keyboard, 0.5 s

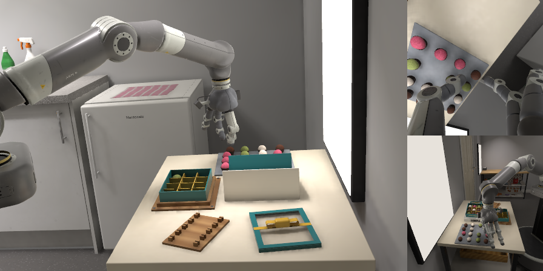R 40 439 1476, 2 100 9, -39 -7 92, 39, tips 0 -32 176, 30 119 162, 0 30 178, -30 125 157. Base. Camera 515, -2 28 96, 100 9 0

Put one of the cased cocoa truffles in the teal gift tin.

> d5 f8 w8 q1
